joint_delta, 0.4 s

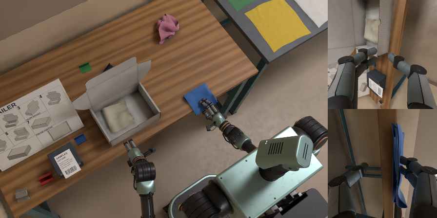R joints -18 -4 80 158 -17 -163, 491 -184 774, 97 10 -21, 21 0 98, 61, tips 0 -39 145, 12 39 146, -12 39 147. L joints -16 36 138 26 -74 25, 451 271 976, 64 -13 -76, -77 -1 -64, 22, tips 0 20 145, 12 -19 146, -12 -19 146. Torso joints 761. Base. Camera 75 463 2476, 28 -25 -93, -56 -83 6

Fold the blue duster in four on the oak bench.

R491499506500497498497t500500500i500497500m500497500 L500500500500500500501t500501500i500500500m500500500 B500500500
